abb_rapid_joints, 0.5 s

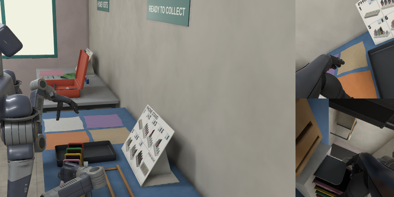R joints 99 16 -107 104 92 -99 -160, 296 -17 103, 34 88 -33, -93 36 1, 58, tips 15 -3 124, 15 96 125, 6 43 74, -10 40 66, -21 39 60. L joints 38 30 18 116 24 -108 -31, 399 450 202, 17 3 -98, -97 -17 -17, 96, tips 15 12 123, 21 -106 124, 4 -106 125, -13 -107 122, -28 -104 102. Torso joints 583. Base. Camera -23 -1289 820, 45 85 -28, 89 -46 4
T_ROB_R: MoveAbsJ [99.4,16.3,-106.9,104.5,92.1,-98.8,-160.2], vmax, fine, tool0;
T_ROB_R: g_MoveTo 58.0;
T_ROB_R: Set_thumb [14.8,-3.2,124.4];
T_ROB_R: Set_index [15.2,96.2,125.2];
T_ROB_R: Set_middle [6.5,43.4,73.7];
T_ROB_R: Set_ring [-10.0,40.3,65.8];
T_ROB_R: Set_little [-21.4,38.6,59.5];
T_ROB_L: MoveAbsJ [38.2,29.9,17.8,115.7,24.4,-107.6,-31.2], vmax, fine, tool0;
T_ROB_L: g_MoveTo 96.0;
T_ROB_L: Set_thumb [15.1,12.0,123.1];
T_ROB_L: Set_index [21.1,-105.7,124.2];
T_ROB_L: Set_middle [4.0,-106.2,125.3];
T_ROB_L: Set_ring [-12.5,-106.9,121.5];
T_ROB_L: Set_little [-28.1,-104.4,102.2];
Set_torso [583.1];
Set_base [0.0,0.0,0.0];

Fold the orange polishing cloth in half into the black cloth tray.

T_ROB_R: MoveAbsJ [94.2,24.7,-102.2,110.0,100.8,-95.5,-155.3], vmax, fine, tool0;
T_ROB_R: g_MoveTo 57.8;
T_ROB_R: Set_thumb [14.9,-2.9,124.5];
T_ROB_R: Set_index [15.0,96.9,125.3];
T_ROB_R: Set_middle [6.5,43.4,73.9];
T_ROB_R: Set_ring [-10.1,40.0,65.2];
T_ROB_R: Set_little [-21.1,38.7,59.6];
T_ROB_L: MoveAbsJ [38.2,29.8,17.8,115.7,24.4,-107.5,-31.2], vmax, fine, tool0;
Set_base [-0.1,0.2,0.0];
